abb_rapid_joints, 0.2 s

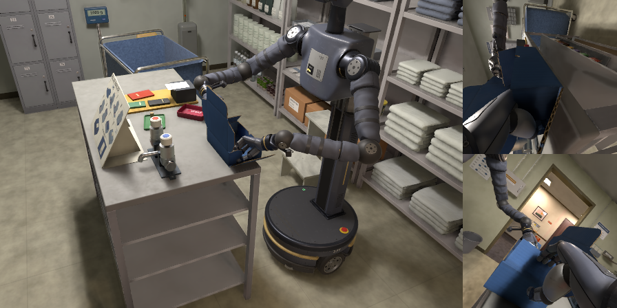R joints 41 34 -40 80 119 -69 -75, 535 -79 946, -1 61 -79, -1 79 61, 56, tips 15 11 125, 21 81 125, 4 83 125, -12 83 122, -28 86 109. L joints 23 45 -40 106 63 -33 -74, 558 140 868, 75 -8 -66, 3 100 -9, 0, tips 15 -39 124, 20 -52 124, 5 -51 125, -13 -49 122, -27 -50 109. Torso joints 708. Base. Camera 1153 1306 1748, -36 -75 -55, -91 42 2
T_ROB_R: MoveAbsJ [41.5,33.9,-39.6,79.9,119.1,-68.7,-75.4], vmax, fine, tool0;
T_ROB_R: g_MoveTo 56.0;
T_ROB_R: Set_thumb [15.0,10.5,124.6];
T_ROB_R: Set_index [20.9,80.5,125.3];
T_ROB_R: Set_middle [4.5,82.6,125.0];
T_ROB_R: Set_ring [-12.3,83.0,121.7];
T_ROB_R: Set_little [-28.0,85.9,108.9];
T_ROB_L: MoveAbsJ [22.9,44.7,-40.3,106.4,62.8,-33.1,-74.1], vmax, fine, tool0;
T_ROB_L: g_MoveTo 0.0;
T_ROB_L: Set_thumb [15.4,-39.2,123.5];
T_ROB_L: Set_index [20.4,-51.8,124.2];
T_ROB_L: Set_middle [4.7,-50.8,125.1];
T_ROB_L: Set_ring [-12.5,-49.3,121.7];
T_ROB_L: Set_little [-26.9,-50.2,109.1];
Set_torso [708.2];
Set_base [0.0,0.0,0.0];

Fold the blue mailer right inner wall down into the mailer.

T_ROB_R: MoveAbsJ [40.5,31.4,-40.6,78.1,117.5,-67.3,-77.1], vmax, fine, tool0;
T_ROB_R: g_MoveTo 57.6;
T_ROB_R: Set_thumb [15.2,10.3,124.5];
T_ROB_R: Set_index [20.9,82.6,125.4];
T_ROB_R: Set_middle [4.5,82.7,125.0];
T_ROB_R: Set_ring [-12.2,82.6,121.7];
T_ROB_L: MoveAbsJ [22.4,44.6,-40.7,105.6,63.0,-32.0,-75.4], vmax, fine, tool0;
T_ROB_L: Set_thumb [11.9,-67.1,109.8];
T_ROB_L: Set_index [19.3,-30.9,113.2];
T_ROB_L: Set_middle [4.8,-46.1,122.6];
T_ROB_L: Set_ring [-11.8,-45.6,119.9];
T_ROB_L: Set_little [-23.9,-46.2,107.2];
